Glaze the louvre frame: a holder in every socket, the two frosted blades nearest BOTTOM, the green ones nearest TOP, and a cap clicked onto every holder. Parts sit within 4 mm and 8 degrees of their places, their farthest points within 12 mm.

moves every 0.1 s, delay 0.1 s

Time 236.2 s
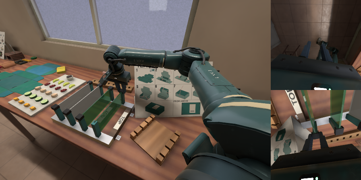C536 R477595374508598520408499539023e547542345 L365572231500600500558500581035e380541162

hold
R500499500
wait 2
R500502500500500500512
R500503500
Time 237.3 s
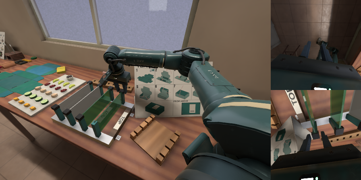C536 R477595374508598520408499539035e547542345 L365572231500600500558500581035e380541162

R502485496500501500500
R507484485500504501500
R514488471499507501500
R520492459499509502500
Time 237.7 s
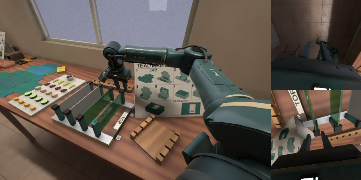C536 R479590371508598520409499541035e549540345 L365572231500600500558500581035e380541162

R525494455499511503500
R535495459498514503500e539497490
R544496468498517503500
R550498478498518503500
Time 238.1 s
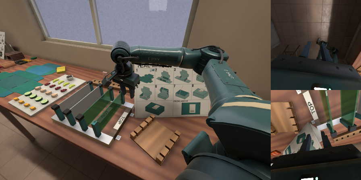C536 R492586353506598517419495558035e567539341 L365572231500600500558500581035e380541162

R554498485498518504540
R556499492498518504540
R556499497498518503540
R556499499498518502540
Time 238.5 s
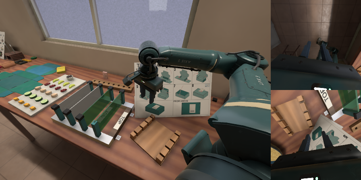C536 R512585347505599514435492575044e584541331 L365572231500600500558500581035e379541162

R555499500498518502540
R555499501498518503532
R556499501498518503500
R555499501498517502500
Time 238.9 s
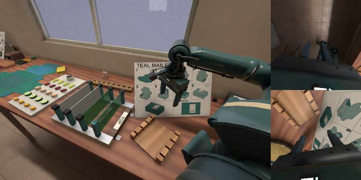C536 R536585348504599510457492590080e603544313 L365572231500600500558500581035e379541162

R555499500498517502500
R556500501499518502500
R556499501499518502500
R555499501498518501500
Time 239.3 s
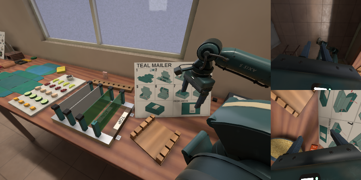C536 R560585348502600507482493598094e613546293 L365572231500600500558500581035e379541162

R555499501498518501500
R555499502498518501500e506491473
R556499503499518501500e502485479
R555499506499518501500
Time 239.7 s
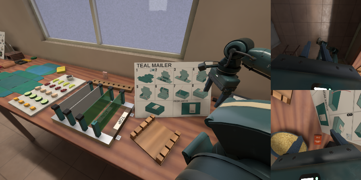C536 R584584348501600504509496600094e616545280 L365572231500600500558500581035e380541162

R553499510498519501500
R549499516498519500500
R545500522499519499500e498500519
R537501533500518499500 Le500500500
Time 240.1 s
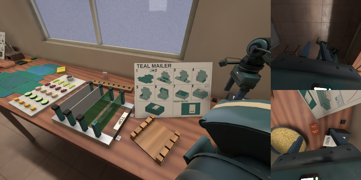C536 R607584353500600501536499593094e616541278 L365573231500600500558500581035e380542162

R528502542500518499500e490498542
R516502546500515499500e487497546
R507500544500512499500
R503501534501509498500
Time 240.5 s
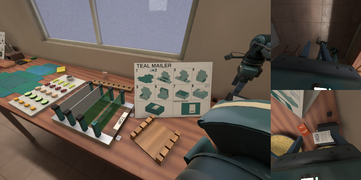C536 R619585368501600500558500581094e613542293 L365573231500600500558500581035e380542162

R501502522501505498500
R500500512501502499500
R499500507500501500500
hold
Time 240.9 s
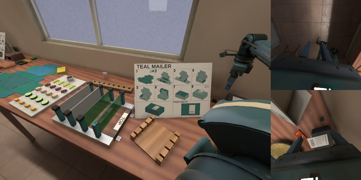C536 R621586378502600500566499576094e608542304 L365574231500600500558500581035e380542161

hold
hold
hold
R500508502501499500500
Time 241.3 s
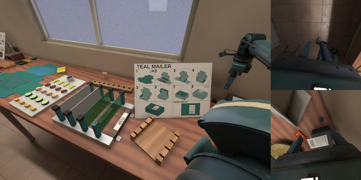C536 R620586379502600500566499575094e608542305 L365574231500600500558500581035e380542161

R499519504501497501500
R498532506502495503500
R498543508502494504500
R498550507502494503500
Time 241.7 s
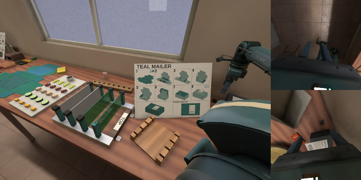C536 R620596381499600502562499579094e608543305 L365574231500600500558500581035e380542161

R498552506502495502500
R499546504502497501500
R500538502
R500528500
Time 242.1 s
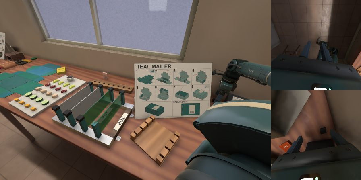C536 R619619383496600504557499582094e605544309 L365574231500600500558500581035e380542161

R501519500
R500510500
hold
hold
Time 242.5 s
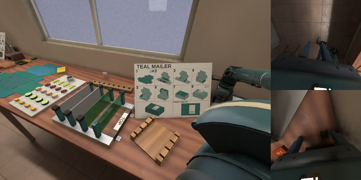C536 R619624383496600504557499582094e604545311 L365574231500600500558500581035e380542161

R500499500500500500460
R500500500500500500460
R500500500500500500460
R500500500500500500460
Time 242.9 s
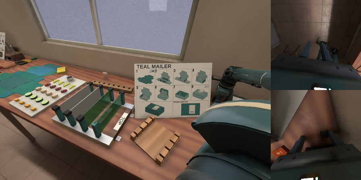C536 R619624383496600504557499582071e604545311 L365574231500600500558500581035e380542161

R500500500500500500460
R500500500500500500460
R500500500500500500460
R500500500500500500460
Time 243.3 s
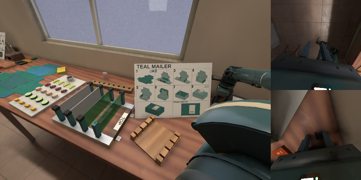C536 R619624383496600504557499582040e604545311 L365574231500600500558500581035e380542161

R500500500500500500465
hold
hold
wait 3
R500491500
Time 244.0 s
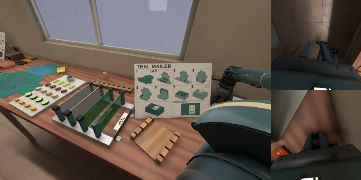C536 R619624383496600504557499582023e604545311 L365574231500600500558500581035e380542161

R500479500e505501492
R500465499
R499455498
R500451490499500501500
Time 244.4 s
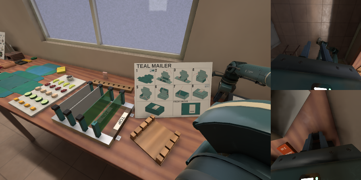C536 R619615383496600504557499582023e606544308 L365573231500600500558500581035e380542162

R500455479499501501500
R500465465499502501500e517496461
R498475454499503500500e518497451
R489482451499505500500e516499449
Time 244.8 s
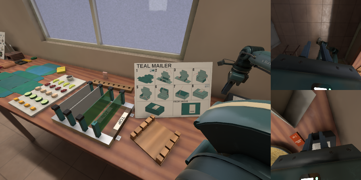C536 R619596374496600504558499581023e611541297 L365573231500600500558500581035e380542162

R477487452498507500500 Le500499500
R467491457498509500500e507497458
R460493460498510500500
R455493464498510500500
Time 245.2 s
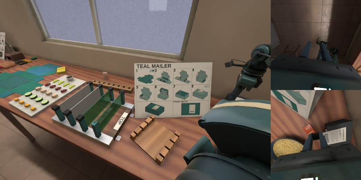C536 R611590355498600504566499575023e616541277 L365573231500600500558500581035e380542162

R453495467497510500500e500496482
R451496471497511500500e500499489
R450496473498511500500e500499493
R448496476498512500500e500498502
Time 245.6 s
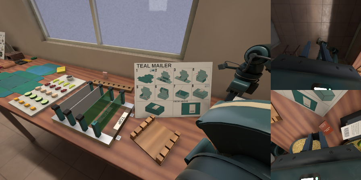C536 R592587341500600502577499564023e617538268 L365573231500600500558500581035e380542162

R447497479498512500500e500499511
R445497482499512500500
R445497485499513500500
R445498488500513500500
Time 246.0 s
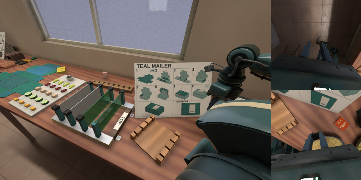C536 R570585331501600502587499550023e616538271 L365573231500600500558500581035e380542162

R444498490500513500500e492502549
R444498492500513500500e487507558
R444498493500514500500
R444499494500514500500
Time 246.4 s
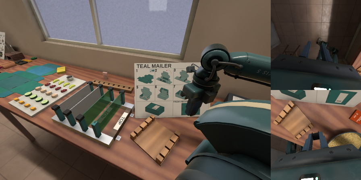C536 R547584327501600502594498533023e613538291 L365573231500600500558500581035e380542162

R445499495501514500500
R444498496501514500500
R444498496501514500500
R444499496502514500500
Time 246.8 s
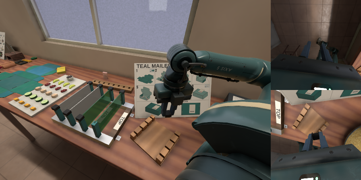C536 R523584324501600503599499513023e597543320 L365573231500600500558500581035e380542162

R444499495502514500500e433507543
R444498495501514500500e435498534 Le500500500
R444498495501514501500e438488525
R444498496502514501500e441484518 Le500503500
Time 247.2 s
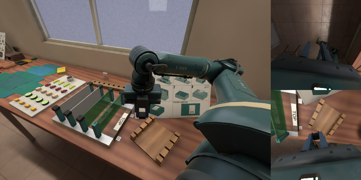C536 R496583322502600504599498490023e562546342 L365573231500600500558500581035e380542162

R444498496502514501500e441480511
R444499496502514501500e443482506
R445500497502513501500e447488502
R450504499501511501500
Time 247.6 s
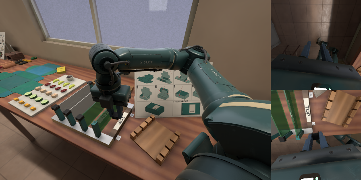C536 R475582320502600506596499472023e543539346 L365573231500600500558500581035e380542162

R457509502501508502500
R470511504500504501500
R483510505500502501500
R492507503
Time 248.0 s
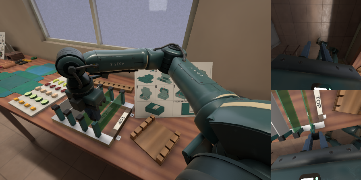C536 R456586321503600507592500461023e525539344 L365573231500600500558500581035e380542162

R496505502
hold
hold
hold
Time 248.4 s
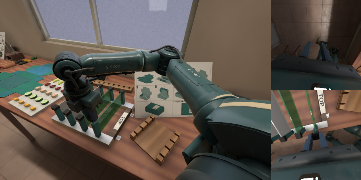C536 R455587322502600507592501460023e524540344 L365573231500600500558500581035e380542162

R500508500500499500500
R500517500
R501521500
R501519501
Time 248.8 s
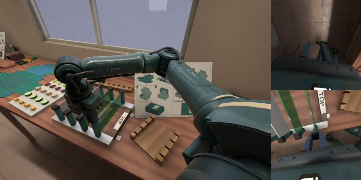C536 R455591322502600507592501461023e525542345 L365573231500600500558500581035e380542162

R500517501
R500515500
R500514500
R501515500
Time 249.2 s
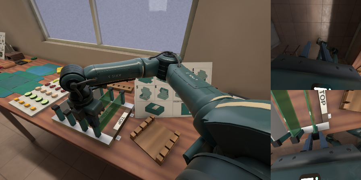C536 R455596322501600507592502461023e525544345 L365573231500600500558500581035e379542162

R501516501
R501515501
R501509500
R501504500
R501502500
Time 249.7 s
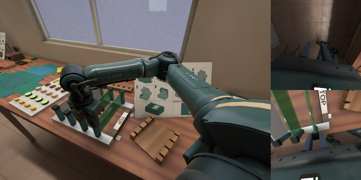C536 R455596322501600507592502461023e525544345 L365573231500600500558500581035e379542162

hold
hold
hold
R500500500
R500498500
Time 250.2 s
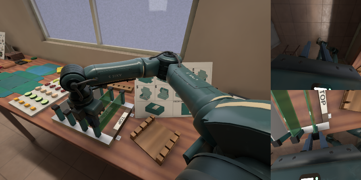C536 R455596322501600507592502461023e525544345 L365573231500600500558500581035e380542162

hold
hold
hold
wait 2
R501501500500500500512
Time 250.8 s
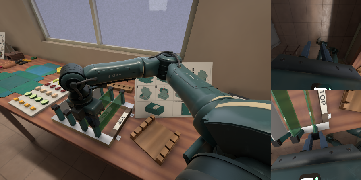C536 R455596322501600507592501461023e525544345 L365573231500600500558500581035e380542162

R501503500
hold
hold
R499499501
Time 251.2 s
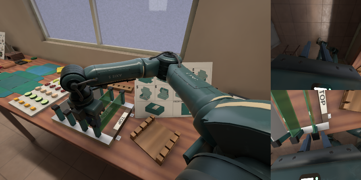C536 R455596322501600507592501461035e525545345 L365573231500600500558500581035e380542162

R499496500
R500489500
R500481500
R500468500
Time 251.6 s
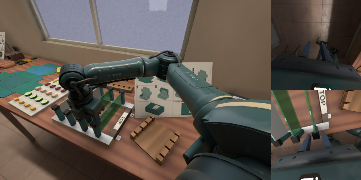C536 R455594322501600507592501461035e525544345 L365573231500600500558500581035e380542162

R500457499e497477498
R500455499e500467497
R500459500e502466496
R500470500499500500500e502475496
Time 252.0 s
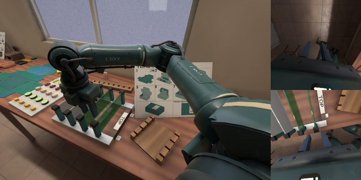C536 R455578322501600507592501461035e525534344 L365573231500600500558500581035e380542162

R499481499e501485497
R499490500e501487497
R500495500e501491498
Re501495499
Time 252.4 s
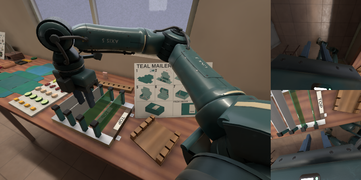C536 R455569322502600506592501461035e525525342 L365573231500600500558500581035e380542162

hold
R500500501
hold
hold
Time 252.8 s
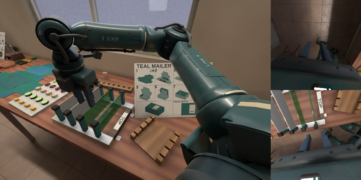C536 R455569322502600506592501461035e525524342 L365573231500600500558500581035e380542162

hold
hold
hold
hold
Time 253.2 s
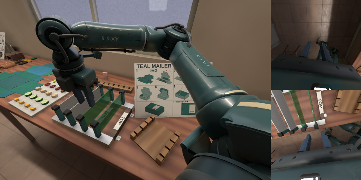C536 R455568322502600506592501461035e525524342 L365573231500600500558500581035e380542162

hold
hold
hold
hold
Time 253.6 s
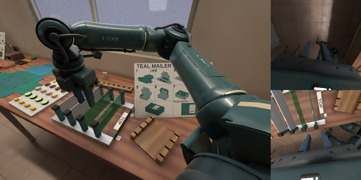C536 R455568322502600506592501461035e525524342 L365573231500600500558500581035e380542162

done
